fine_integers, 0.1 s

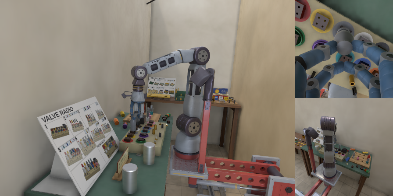R 625 157 128, 2 -1 -100, 49 -87 2, 17, tips 19 -15 145, 18 18 146, -18 5 143, -18 -5 143. Base. Camera 406 1179 426, 15 -97 -18, -99 -16 4
62518,15693,12847,30278,7920,339,1655,1853,-1493,14523,1842,1762,14590,-1842,473,14264,-1842,-484,14274,0,0,0

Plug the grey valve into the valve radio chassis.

62614,15665,12793,30253,7813,292,1580,1761,-1445,14504,1842,1693,14617,-1842,394,14283,-1842,-494,14279,0,27,1
